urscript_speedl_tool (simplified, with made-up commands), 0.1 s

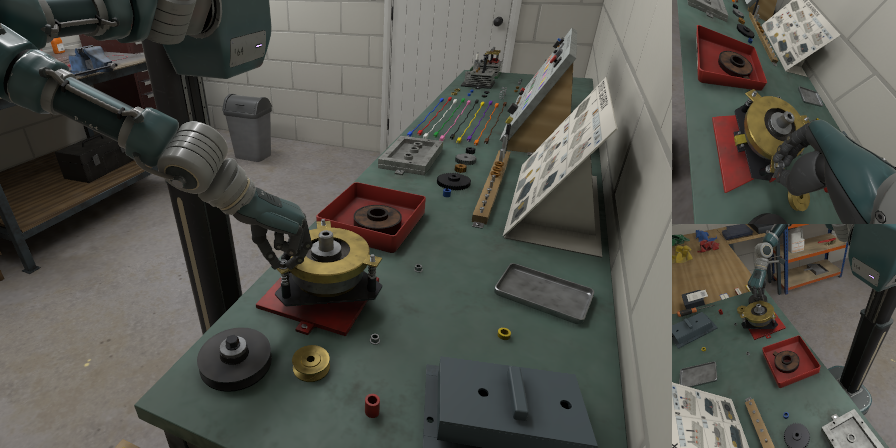R -96 415 597, 0 100 0, 95 0 30, 4, tips 13 36 124, 24 54 125, 6 58 125, -10 43 56, -22 42 51. Base. Camera 534, -1 51 86, 100 2 0

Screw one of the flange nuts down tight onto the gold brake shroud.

speedl(in_tool([0.000, 0.000, 0.000, -0.01, 0.01, 0.89]), a=5)
rq_move(255)
set_thumb([0.000, 0.000, 0.000])
set_index([0.000, 0.000, 0.000])
set_middle([0.000, 0.000, 0.000])
set_ring([0.000, 0.000, 0.000])
set_little([0.000, 0.000, 0.000])
set_base([0.000, 0.000, 0.00])
